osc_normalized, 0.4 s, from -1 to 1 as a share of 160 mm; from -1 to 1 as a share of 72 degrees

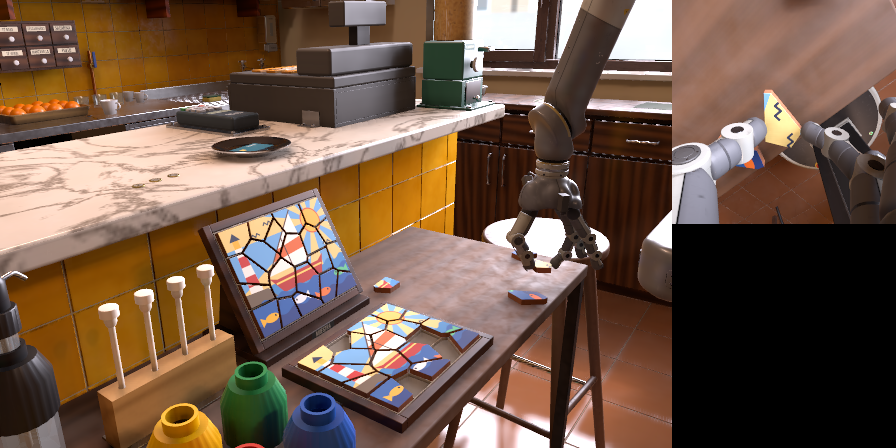R 374 -46 57, 0 0 -100, -69 -73 0, 33, tips 0 -29 176, 30 98 175, 0 27 178, -30 99 175. Base. Camera -15 1039 517, 62 -71 -33, -76 -65 -3

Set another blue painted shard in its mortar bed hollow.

[0.168, 0.255, 0.048, -0.004, 0.002, 0.430, 0.76, 0.000, 0.000, 0.000, 0.000, 0.000, 0.000, 0.000, 0.000, 0.000, 0.000, 0.000, 0.000, 0.000, 0.000, 0.000]
